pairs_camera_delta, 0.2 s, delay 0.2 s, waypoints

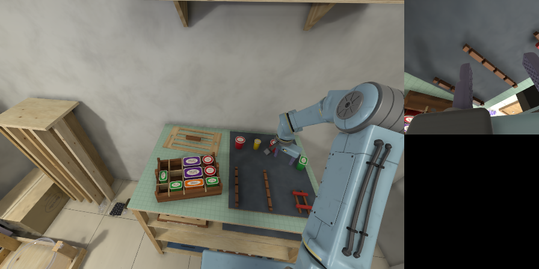R 344 93 791, 4 72 69, 73 46 -52, 58. Camera 740, 0 -73 -68

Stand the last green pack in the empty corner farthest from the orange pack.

position x=+96 y=-4 z=+8 rotation rx=-0.9 ry=-6.4 rz=-3.3
